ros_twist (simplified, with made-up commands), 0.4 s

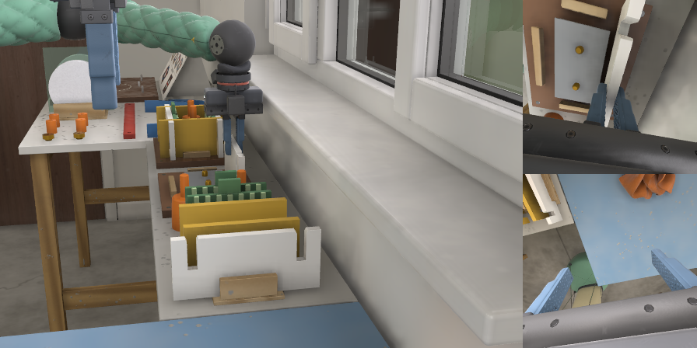R 617 -408 338, 0 0 -100, 0 -100 0, 110. L 823 203 96, 0 -1 -100, 100 0 0, 11. Base. Camera 650 -1039 445, 17 94 -31, 98 -18 0

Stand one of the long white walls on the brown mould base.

right_twist: {linear: {x: 0.000, y: 0.000, z: 0.000}, angular: {x: 0.00, y: 0.00, z: 0.00}}
right_gripper: {position: 0.110}
left_twist: {linear: {x: 0.001, y: -0.001, z: -0.007}, angular: {x: 0.00, y: 0.00, z: 0.02}}
left_gripper: {position: 0.030}
cmd_vel: {linear: {x: 0.000, y: 0.000}, angular: {z: 0.000}}
